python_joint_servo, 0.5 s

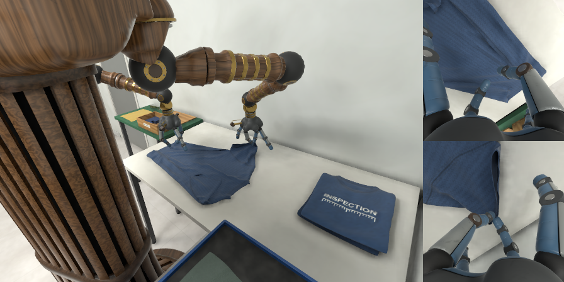R joints 55 85 -119 89 77 -57 67, 717 -419 70, 11 -6 -99, 89 -44 13, 0, tips 0 -8 181, 115 0 177, 0 10 180, -127 0 173. L joints 28 82 -112 115 72 -74 57, 527 18 128, 1 0 -100, -82 57 0, 30, tips 0 25 179, 146 0 158, 0 -25 179, -146 0 157. Torso joints 440. Base. Camera -422 -579 694, 83 31 -47, 31 -95 -8
right.servo_j([0.953, 1.484, -2.081, 1.546, 1.344, -1.003, 1.175])
right.gripper.move(0.000)
right.move_thumb(0.000, -0.008, 0.181)
right.move_index(0.115, 0.000, 0.177)
right.move_middle(0.000, 0.010, 0.180)
right.move_ring(-0.127, 0.000, 0.173)
left.servo_j([0.485, 1.427, -1.955, 2.004, 1.258, -1.293, 0.991])
left.gripper.move(0.030)
left.move_thumb(0.000, 0.025, 0.179)
left.move_index(0.146, 0.000, 0.158)
left.move_middle(0.000, -0.025, 0.179)
left.move_ring(-0.146, 0.000, 0.157)
torso.move(0.440)
base.move(0.000, 0.000, 0.000)

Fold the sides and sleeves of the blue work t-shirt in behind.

right.servo_j([0.942, 1.476, -2.085, 1.523, 1.331, -0.993, 1.172])
right.move_thumb(0.000, 0.019, 0.162)
right.move_index(0.116, 0.000, 0.177)
right.move_middle(0.000, -0.026, 0.153)
right.move_ring(-0.130, 0.000, 0.170)
left.servo_j([0.271, 1.393, -1.918, 1.957, 1.260, -1.326, 1.025])
left.move_thumb(0.000, 0.024, 0.179)
